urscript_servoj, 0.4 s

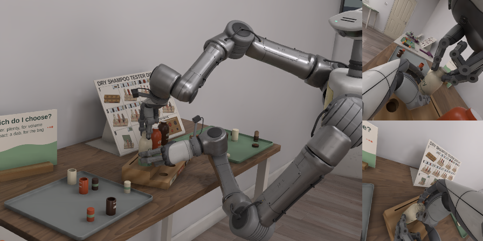R joints 112 14 -104 79 94 -91 140, 680 66 999, -1 1 -100, 53 -85 -1, 17, tips 16 34 134, 28 69 136, 7 65 135, -11 44 64. L joints 31 8 -48 99 -44 -96 148, 674 69 927, 91 -18 -37, -19 -98 1, 36, tips 14 -24 134, 26 -77 135, 7 -77 135, -11 -46 60. Torso joints 679. Base. Camera 213 1503 1497, 23 -93 -28, -96 -26 7
servoj([1.9604, 0.2435, -1.8077, 1.3765, 1.6346, -1.5889, 2.4384]) # right
rq_move(214) # right
set_thumb([0.016, 0.034, 0.134]) # right
set_index([0.028, 0.069, 0.136]) # right
set_middle([0.007, 0.065, 0.135]) # right
set_ring([-0.011, 0.044, 0.064]) # right
servoj([0.5328, 0.1380, -0.8371, 1.7193, -0.7697, -1.6810, 2.5885]) # left
rq_move(165) # left
set_thumb([0.014, -0.024, 0.134]) # left
set_index([0.026, -0.077, 0.135]) # left
set_middle([0.007, -0.077, 0.135]) # left
set_ring([-0.011, -0.046, 0.060]) # left
set_torso([0.679])
set_base([0.000, 0.000, 0.0000])

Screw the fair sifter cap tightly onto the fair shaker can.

servoj([1.9446, 0.1609, -1.7879, 1.2008, 1.7503, -1.7222, 2.5773]) # right
rq_move(250) # right
set_thumb([0.019, 0.064, 0.122]) # right
set_index([0.024, 0.052, 0.130]) # right
set_middle([0.006, 0.052, 0.128]) # right
set_ring([-0.011, 0.045, 0.061]) # right
servoj([0.5328, 0.1371, -0.8379, 1.7151, -0.7738, -1.6818, 2.5929]) # left
rq_move(203) # left
set_thumb([0.013, -0.059, 0.122]) # left
set_index([0.024, -0.059, 0.130]) # left
set_middle([0.007, -0.061, 0.130]) # left
set_base([0.000, 0.000, -0.0003])
